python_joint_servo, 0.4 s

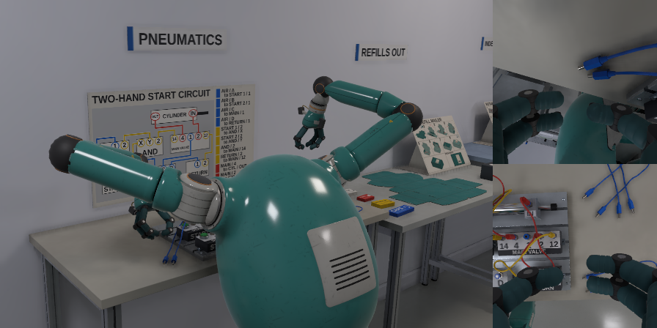R joints 88 137 -39 121 126 -85 111, 346 -416 1102, 29 1 -96, 1 -100 -1, 22, tips 0 -20 130, 12 19 131, -12 18 130. L joints 127 76 -101 121 -44 91 -15, 293 208 927, -63 3 -78, 16 -97 -17, 21, tips 0 20 130, 12 -18 130, -12 -18 131. Torso joints 393. Base. Camera -955 918 1489, 75 -62 -24, -63 -78 2
right.servo_j([1.533, 2.389, -0.674, 2.111, 2.194, -1.478, 1.935])
right.gripper.move(0.022)
right.move_thumb(0.000, -0.020, 0.130)
right.move_index(0.012, 0.019, 0.131)
right.move_middle(-0.012, 0.018, 0.130)
left.servo_j([2.208, 1.329, -1.769, 2.108, -0.776, 1.585, -0.269])
left.gripper.move(0.021)
left.move_thumb(0.000, 0.020, 0.130)
left.move_index(0.012, -0.018, 0.130)
left.move_middle(-0.012, -0.018, 0.131)
torso.move(0.393)
base.move(0.000, 0.000, 0.000)

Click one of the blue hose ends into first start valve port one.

right.servo_j([1.553, 2.380, -0.680, 2.110, 2.181, -1.497, 1.949])
left.servo_j([2.129, 1.267, -1.762, 2.115, -0.790, 1.526, -0.379])
left.move_middle(-0.012, -0.018, 0.130)
